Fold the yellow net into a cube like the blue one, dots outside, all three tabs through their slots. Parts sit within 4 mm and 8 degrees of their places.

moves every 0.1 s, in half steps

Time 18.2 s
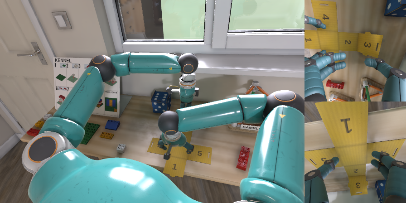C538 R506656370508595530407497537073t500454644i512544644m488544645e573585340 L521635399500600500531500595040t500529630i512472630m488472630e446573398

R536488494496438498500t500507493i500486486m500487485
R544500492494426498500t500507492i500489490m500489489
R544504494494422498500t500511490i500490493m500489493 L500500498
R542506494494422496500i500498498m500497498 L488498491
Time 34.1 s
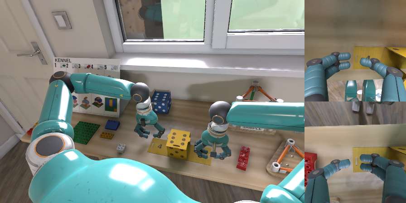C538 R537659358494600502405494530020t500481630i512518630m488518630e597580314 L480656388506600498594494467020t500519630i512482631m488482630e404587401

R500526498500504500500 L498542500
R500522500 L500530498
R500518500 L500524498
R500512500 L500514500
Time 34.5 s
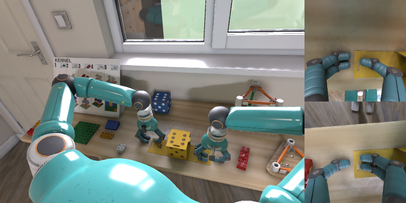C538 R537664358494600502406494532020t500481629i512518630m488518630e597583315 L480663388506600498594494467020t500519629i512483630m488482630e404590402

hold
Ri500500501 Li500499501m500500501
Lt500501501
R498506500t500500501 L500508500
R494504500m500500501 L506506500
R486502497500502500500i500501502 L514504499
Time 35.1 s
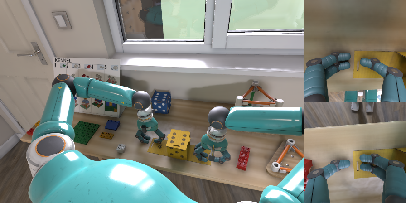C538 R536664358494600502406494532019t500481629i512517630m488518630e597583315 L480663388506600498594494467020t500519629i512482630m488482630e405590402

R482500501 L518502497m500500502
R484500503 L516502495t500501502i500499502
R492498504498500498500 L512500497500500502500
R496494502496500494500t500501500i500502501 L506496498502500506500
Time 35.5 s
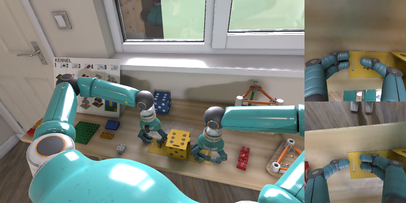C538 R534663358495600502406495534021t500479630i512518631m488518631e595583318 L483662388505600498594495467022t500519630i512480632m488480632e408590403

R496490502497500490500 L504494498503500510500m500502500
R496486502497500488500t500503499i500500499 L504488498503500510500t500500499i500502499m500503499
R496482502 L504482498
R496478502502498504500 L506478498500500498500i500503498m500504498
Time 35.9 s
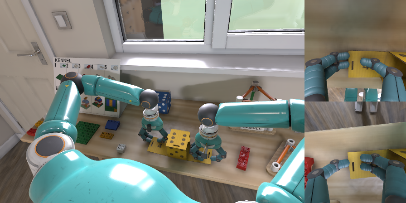C538 R533661358502600499406502534022t500479631i512518631m488518631e593581321 L483660387499600500594501467023t500519630i512480632m488480632e412589403

R494472504507498518500t500504498 L506472498495498482500
R492468504510500531500e533490448 L508466496490498469500i500504498m500504498
R486464503512500535500t500505497 L512462495488500465500i500504498m500505497
R482460507512498535500t500506496 L518460493488500465500
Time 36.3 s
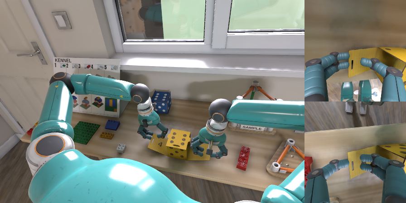C538 R532654359484599506407483533023t500478631i512518630m488518631e599579311 L485653387517598495593483468023t500519630i512480631m488479632e402587401

R475460509510498531500 L525460491490500471500i500505498m500506497
R469462512509500523500t500507497 L531462488491500477500i500505498
R465470512505500514500 L537468486495500486500m500506498
R461474514t500503501 L541474486496500494500m500504500
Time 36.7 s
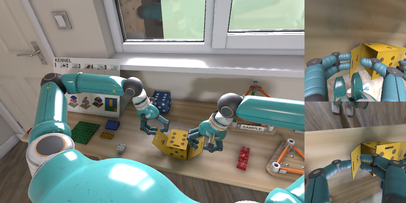C538 R526646361468594512411466532016t500484626i512518630m488518631e601579307 L490645385532594490589466470018t500519630i512485628m488484628e397586399

R459478514t500500502 L543480486i500500502e537494512
R461482514t500499503 L541486486m500500502e546490510
R465488514t500497503 L537492488500500500500i500497503m500499503
R469494512t500497503 L533496490i500496503m500498503
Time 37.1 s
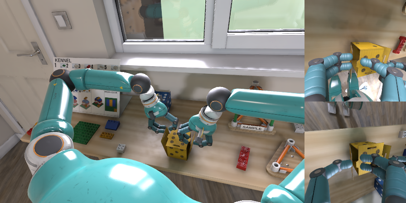C538 R518641364467594512412465532016t500485628i512518630m488518631e597577314 L499640382533594489589465470016t500519630i512487628m488486628e406584402

R475498509t500496503 L526500491i500494504m500497503
R482500507t500496503 L520502493i500494504m500496504
R486500505t500495503 L514502497m500495504
R490502503t500495503 L510502499i500499500m500494504
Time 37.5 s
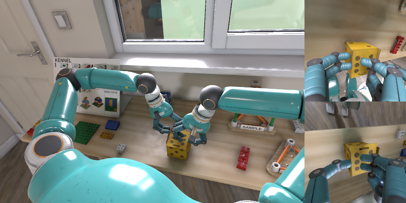C538 R514641365468594512412465531018t500483629i512518630m488518631e594577318 L503640380533594489589465470019t500519630i512481632m488486629e411584403

R492500504t500496503 L508500498500500500500m500494504
R494498504t500497503 L508498498m500495504
R494496502500500500500t500498503 L506496498i500501499m500495504
R496492502 L504492500i500501499
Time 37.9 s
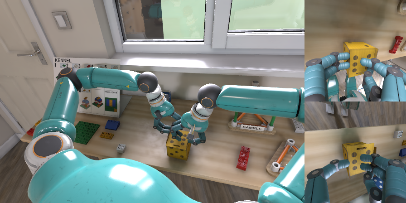C538 R512639366468594512412466532022t500479631i512518630m488518631e593576319 L504639380533594488589465470022t500520629i512481632m488481631e412584403

R502484500 L500484502
R508476498t500501499 L494476502m500499502
R508482496t500502498 L494482502m500502499
Rt500503498 Lm500503498
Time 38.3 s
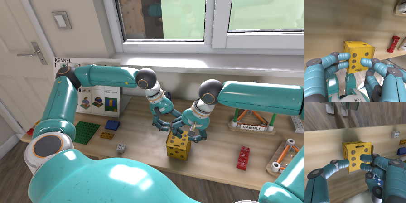C538 R513636365468594512412465531022t500479631i512518630m488518631e594575317 L504635380533594489589465469022t500520629i512482631m488479633e411582402

R500500500 Lm500503497
Rt500501499
R502500500t500496499i500504500m500504499 L498498500t500504500i500496500m500496499
R510492497498500498500t500487501i500513500m500513500 L490492503502500502500t500512500i500488500m500488500
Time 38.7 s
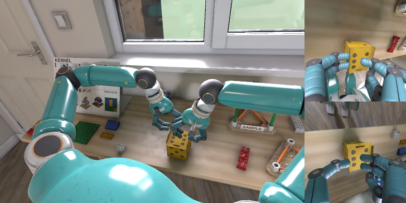C538 R513636365468594512412465531021t500480629i512519630m488518631e594575317 L503635381533594489589465470022t500520630i512481631m488481631e411582402

R521484491498500494500i500512500m500512500e503480486 L480484507502500506500
R537472486496502492500 L463472510503500510500
R551462481495502490500 L451462513503498512500
R555458479495502488500 L447458515503498512500
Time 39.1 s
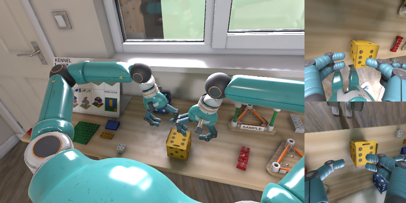C538 R521630362473596509410471533045t500468631i512530631m488530631e596570312 L496629383527596491591472469044t500531629i512470631m488470631e406578401

R551460481497502488500t500500499 L449460515503500512500
R539470484497502490500 L461470512503500510500
R525482489 L477482509e486482491
R512492497498500498500 L490492505
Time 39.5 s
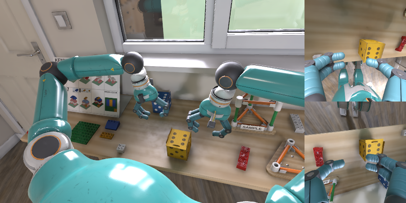C538 R530623359480598508409478534045t500468630i512530630m488530631e598567305 L487623385521598493593478469045t500532629i512470631m488470631e401574398

L496498502500500502500
R500500500
hold
hold
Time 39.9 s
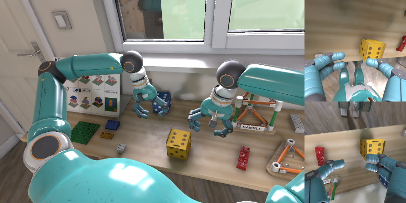C538 R531623359480598507409479534045t500468630i512530630m488530631e598567305 L486622386520598493593479469045t500532629i512470631m488470631e401573398

hold
hold
hold
hold
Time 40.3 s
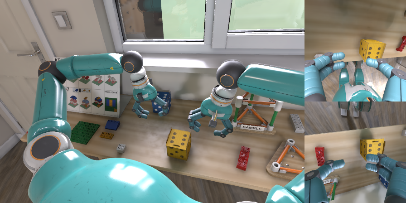C538 R531623359480598507409479534045t500468630i512530630m488530631e598567305 L486622386520598493593479469045t500532629i512470631m488470631e401573398

hold
hold
hold
hold
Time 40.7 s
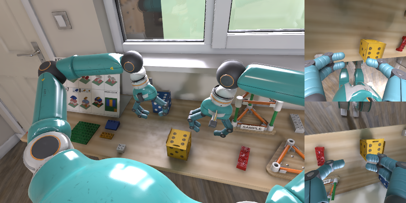C538 R531623359480598507409479534045t500468630i512530630m488530631e598567305 L486622386520598493593479469045t500532629i512470631m488470631e401573398

done
